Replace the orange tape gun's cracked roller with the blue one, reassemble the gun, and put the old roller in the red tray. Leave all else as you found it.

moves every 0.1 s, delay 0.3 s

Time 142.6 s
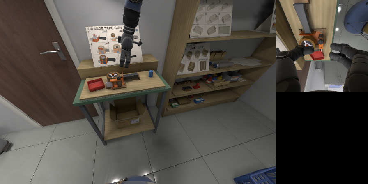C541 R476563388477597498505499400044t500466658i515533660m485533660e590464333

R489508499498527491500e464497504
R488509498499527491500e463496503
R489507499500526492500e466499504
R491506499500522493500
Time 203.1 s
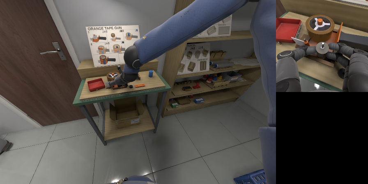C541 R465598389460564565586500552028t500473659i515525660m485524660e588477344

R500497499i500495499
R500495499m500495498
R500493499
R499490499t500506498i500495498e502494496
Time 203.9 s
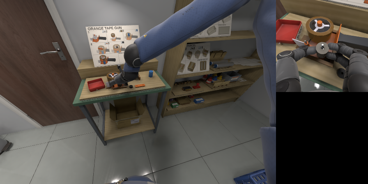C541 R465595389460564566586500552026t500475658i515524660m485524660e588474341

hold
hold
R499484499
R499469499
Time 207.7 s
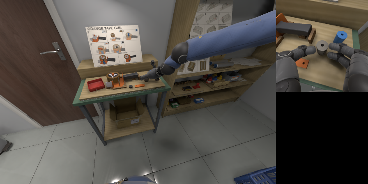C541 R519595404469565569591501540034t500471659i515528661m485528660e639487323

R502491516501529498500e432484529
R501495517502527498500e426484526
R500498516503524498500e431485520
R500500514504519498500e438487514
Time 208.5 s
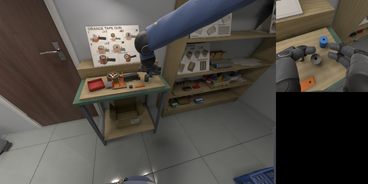C541 R524589414519565573597501474034t500471659i515528661m485528660e592469336

R499501501t500497500i500503500m500503500
R502507507
R506513514t500497500
R509518520
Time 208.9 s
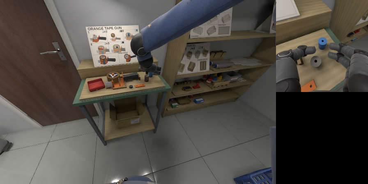C541 R524589414521565573596500473034t500471659i515528661m485528660e591469336

R508519521
R505515517
R503509511
R501504505
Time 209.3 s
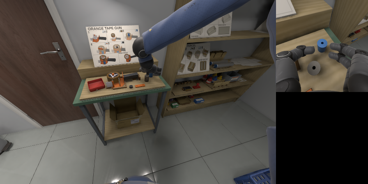C541 R527595421521565573596500472040t500468659i515531661m485531661e593476341

hold
hold
R499498499
Rt500506500i500495500m500495500
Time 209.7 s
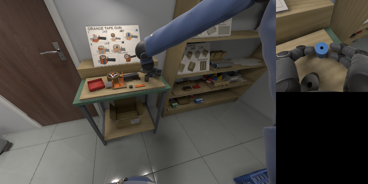C541 R528600425521565573596500472041t500468659i515531661m485531661e594478342

Rt500507500
Ri500494500m500494500
Ri500494500m500494500
Rt500497500i500494500m500498500
Rt500499499i500499499m500499499
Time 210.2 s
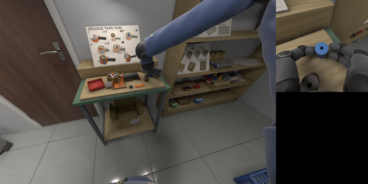C541 R528599425521565573596500473031t500473659i515527661m485527660e594478342

Rt500503498i500498498m500497498
Rt500508496i500496497m500494497
hold
R499498499t500508497i500493497m500493497
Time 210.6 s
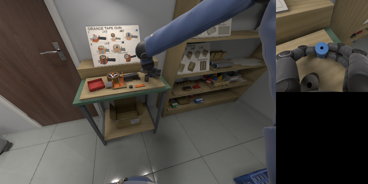C541 R528599425521565573596500473030t500472659i515523661m485524660e594478342

R499495499m500493498
R499489499e501495496
R498483498i500493498
R491477494499497500500m500493497
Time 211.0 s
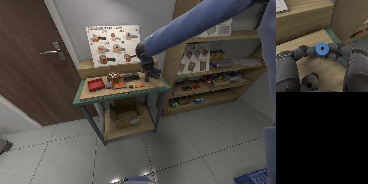C541 R528599425521565573596500473026t500474657i515523660m485523660e594478342

R482474489498494500500
R470477483497489500500
R460483478496485500500e507492492
R455485475496483501500e507493492
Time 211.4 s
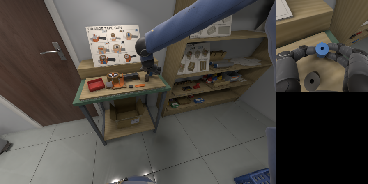C541 R526592424519565573597500475026t500474658i515523660m485523660e596473338

R455485474497483501500
R455486474498482501500
R455486475499482501500
R454486474500482501500e507500498
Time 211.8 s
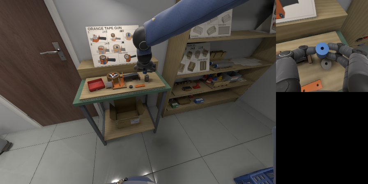C541 R509585415503569573600499496026t500474658i515523660m485523660e597468334

R454486474500482501500e505500498
R454486474501482502500e506502500
R454487474502482502500e506505502
R455488475504482502500e504506504
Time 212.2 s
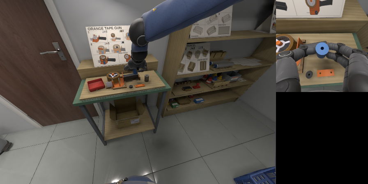C541 R490579404485569570598500522026t500474658i515523660m485523660e597467333

R458492476504483502500e502509506
R471503483503489502500
R485514491501494501500
R494512497
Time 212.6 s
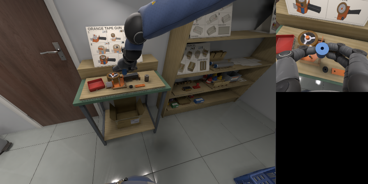C541 R471575393466566567589500545026t500474658i515523660m485523660e596467334

R498504499500499501500
hold
hold
hold
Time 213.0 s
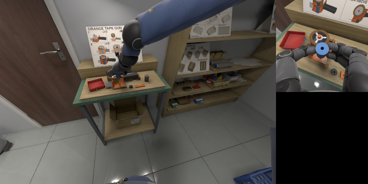C541 R465578390460565565585500552026t500474658i515523660m485523660e595471337

R498500499498500498500
R498501499497500497500
R498501499
R499502499499500499500
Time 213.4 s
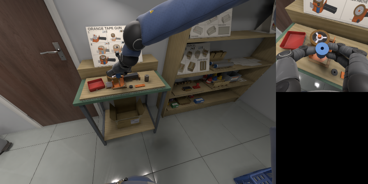C541 R465579390460565565585500552026t500474658i515523660m485523660e595471337

R499502499
R499502499
R499503499
R499505499
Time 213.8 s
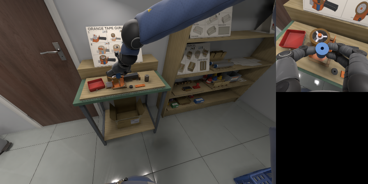C541 R465580390462568563585500552026t500474658i515523660m485523660e594471337

R499505499
R499505499
R499504499
R499504499
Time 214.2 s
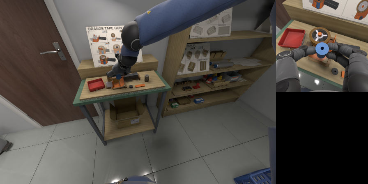C541 R465582390462568563585500552026t500474658i515523660m485523660e594472338

R499504499
R499504499
R499503499
R499502499
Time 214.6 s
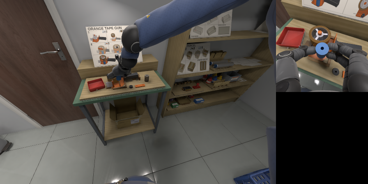C541 R465584390462568563585500552026t500474658i515523660m485523660e593474339

R499502499
R499502499t500507498i500493497m500492496e499501501
R499499499e502503501
hold
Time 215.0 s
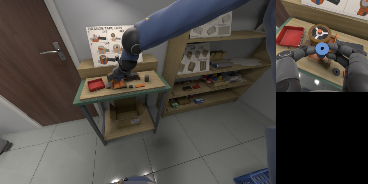C541 R465586390462568563585500552026t500474658i515523660m485523660e593474340

hold
hold
hold
hold
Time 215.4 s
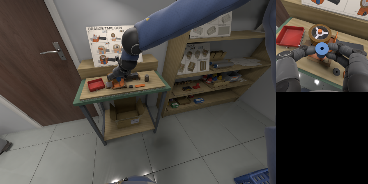C541 R465586390462568563585500552026t500474658i515523660m485523660e593474340

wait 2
R499499500
hold
R498499499
hold
R498500498
R499500498
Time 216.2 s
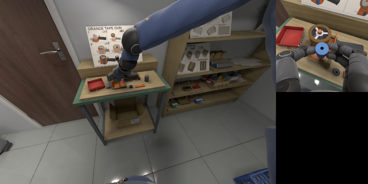C541 R465586390462568563585500552026t500474658i515523660m485523660e593474340

R500500498
hold
R501500499
hold
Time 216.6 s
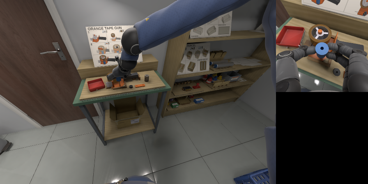C541 R465586389462568563585499552026t500474658i515523660m485523660e593474340

R500500500
R499500501
R498501501
R497500499
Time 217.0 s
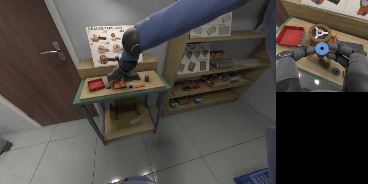C541 R465586389462568563585500552026t500474658i515523660m485523660e593475340

hold
hold
R499500499
R500501498
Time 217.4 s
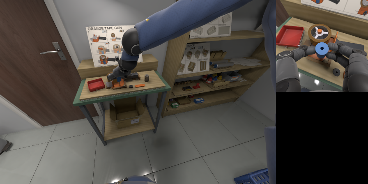C541 R465586390462568563585500552026t500474658i515523660m485523660e593475340

R500501498
R499500499
hold
hold
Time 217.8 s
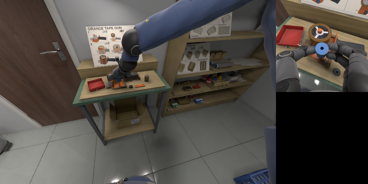C541 R465587389462568563585500552026t500474658i515523660m485523660e593475341

R499506499
R499514499
R499517499
R499516499
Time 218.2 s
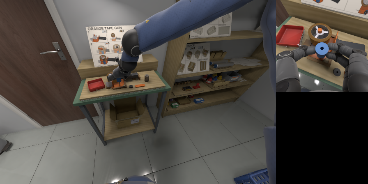C541 R465588390462568563585500552026t500474658i515523660m485523660e593476341

R499515499
R499514499e498509507
R499510499
R499507499
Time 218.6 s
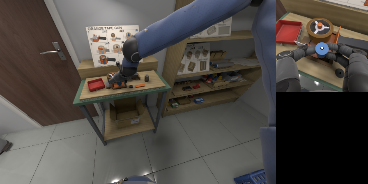C541 R465596390462568563585500552026t500474658i515523660m485523660e591481345

R499504499
hold
hold
R499499499
